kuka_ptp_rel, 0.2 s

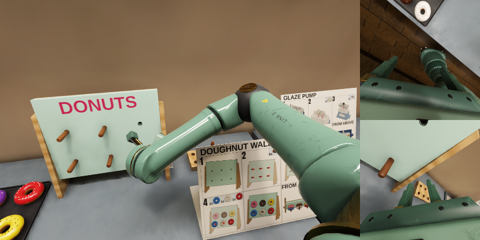R joints 90 34 -111 113 79 -131 -74, 516 -243 195, 62 -55 -57, 16 -62 77, 34. L joints 126 74 -108 131 142 -114 94, 338 310 320, 0 0 -100, 0 -100 0, 110. Torso joints 375. Base. Head -34 36. Camera 126 -48 627, 67 -45 -59, -56 -83 0

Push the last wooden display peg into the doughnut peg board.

R: PTP_REL {A1 1.95, A2 6.76, A3 4.12, A4 0.54, A5 2.31, A6 7.22, A7 -7.28}
